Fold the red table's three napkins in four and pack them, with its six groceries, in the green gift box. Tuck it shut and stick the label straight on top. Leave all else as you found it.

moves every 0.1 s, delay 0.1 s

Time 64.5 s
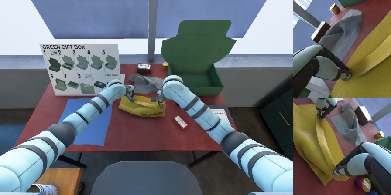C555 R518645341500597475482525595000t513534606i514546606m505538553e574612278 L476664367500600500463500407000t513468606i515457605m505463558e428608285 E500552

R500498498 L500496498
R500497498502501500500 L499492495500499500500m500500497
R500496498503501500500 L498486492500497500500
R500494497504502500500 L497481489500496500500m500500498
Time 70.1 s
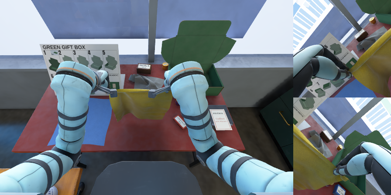C554 R519597328500599510499490599000t513534606i514546606m505538553e553616275 L463597328500600510500510400000t514468606i516457605m505462553e433617273 E500552

hold
hold
hold
hold
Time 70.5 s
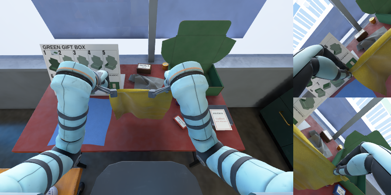C554 R519597328500599510499490599000t513534606i514546606m505538553e553616275 L463597328500600510500510400000t514468606i516457605m505462553e433617273 E500552

R500503496 L501503496
R500508494 L501508493
R500513493499500500500 L501512493
R500516495 L501515495499500500500
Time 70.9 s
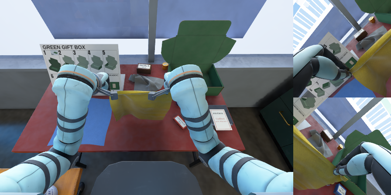C554 R519599327500599511499489599000t513534606i514546606m505538553e556616274 L463599327500599510500510401000t513468606i516457605m505462553e430617271 E500552

R500515501499500500500 L500515501
R500514507 L500514507
R500513514 L500512514
R500511518e524488514 L500511518
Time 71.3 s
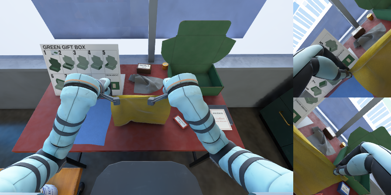C554 R519606328500600509499491600000t513534606i514546606m505538553e566616275 L463606328500600509500509400000t513468606i516457605m505462553e421616269 E500552

R501510519e520487514 L500511519
R501510519e515489511 L501510518500500500500
R500510517e511491509 L501510517
R500509516499500500500e508492508 L500509516499500500500
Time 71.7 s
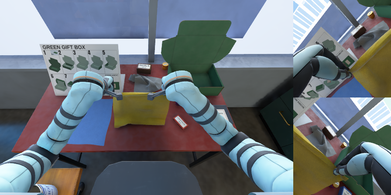C555 R519612336501600509499491600000t513534606i514546606m505538553e574611280 L463612336500600508500508400000t513468606i516457605m505462553e416613271 E500552

R500509516 L500509516
R500509517 L500509517
R500509517500500501500 L500509517500500499500
R501509517499500501500 L500509517499500499500
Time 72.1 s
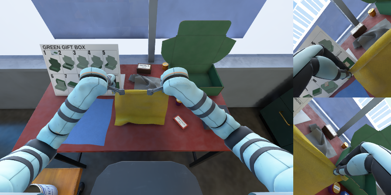C554 R519617344501600507499493600000t513534606i514546606m505538553e576608283 L463617344499600507500507400000t513468606i516457605m505462553e414611274 E500552

R501509517 L500509517
R500508518499500500500 L501508517500500500500
R500508517 L501508517499500500500
R500509517499500500500 L500509517
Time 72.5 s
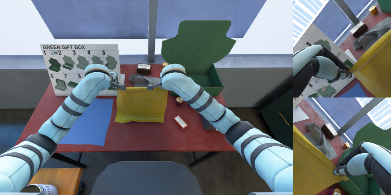C554 R519622352500600505500495600000t513534606i514546606m505538553e576605286 L463622352500600506501506400000t513468606i516457605m505462553e415609278 E500552

R500509517 L500508517499500500500
R500508517499500500500 L500508518499500500500
R501508517 L500508518499500500500
R500508518499500501500 L500508517499500500500
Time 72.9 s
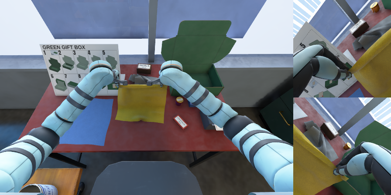C555 R519626360501600503500497600000t513534606i514546606m505538553e575602290 L463626360500600503501503400000t513468606i516457605m505462553e417606282 E500552

R500508518499500501500 L500508517499500500500
R500507517499500500500 L500508517499500500500
R500506513499500500500 L500506513499500500500
R500503509 L501503509
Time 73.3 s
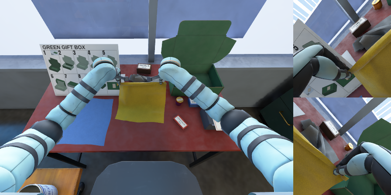C555 R519631368500600501500499600000t513534606i514546606m505538553e572599293 L463631368500600501501501400000t513468606i516457605m505462553e419603286 E500552

R501501504500500500500 L500501504
L500499500
hold
hold
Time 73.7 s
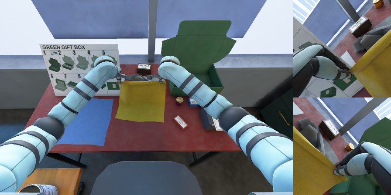C555 R519632371500600500500500600000t513534606i514546606m505538553e571598294 L463632371500600500501500400000t513468606i516457605m505462553e420602288 E500552

hold
hold
R500499495 L500499497
R499499491e504501498 L500500495
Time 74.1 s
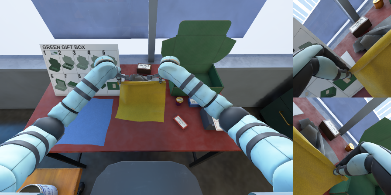C555 R519632371500600500500500600000t513534606i514546606m505538553e571598294 L463632371500600500501500400000t513468606i516457605m505462553e420602288 E500552

R499500486 L499501492
R499502483 L498502489
R499502482 L499502488e493503495
R498502482 L499502488
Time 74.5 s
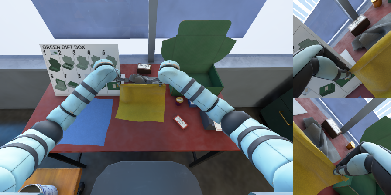C555 R518633365500600501500499600000t513534606i514546606m505538553e573600292 L462633367500600500501500400000t513468606i516457605m505462553e419604285 E500552

R498502482501499500500 L498503487
R499502481 L499502487
R499502481502499500500 L499503485499499500500
R499503482503499500500 L499503483500498500500
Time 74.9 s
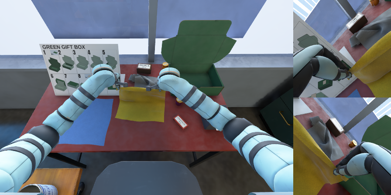C555 R517634357500600502499498600000t513534606i514546606m505538553e575604287 L462635362500600500501500400000t513468606i516457605m505462553e416606282 E500552

R499503482503499500500 L499503483500498500500
R498503482502498500500 L499503484
R498504482502498500500 L499504485500499500500
R499506483502499500500e507505490 L499505485500499500500
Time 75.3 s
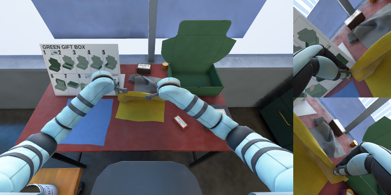C555 R517636350500600506496494600000t513534606i514546606m505538553e577608282 L461637355500600500503500400000t513468606i516457605m505462553e415609277 E500552

R499506484502499500500e507504491 L499506486500499500500
R499507484502499500500e506505490 L499508486500498500500
R499509484502499500500 L499509487
R499510485502499500500 L500509487
